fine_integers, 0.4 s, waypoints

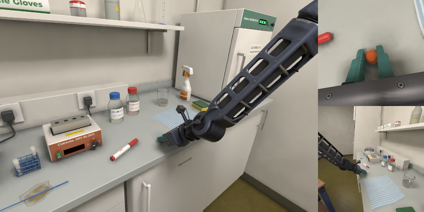R 615 542 17, 49 64 -59, 80 -60 0, 20. Camera 45 508 404, 91 9 -40, 12 -99 5
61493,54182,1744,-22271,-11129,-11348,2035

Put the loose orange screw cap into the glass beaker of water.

70039,55122,13268,-24415,-12041,-8487,1501
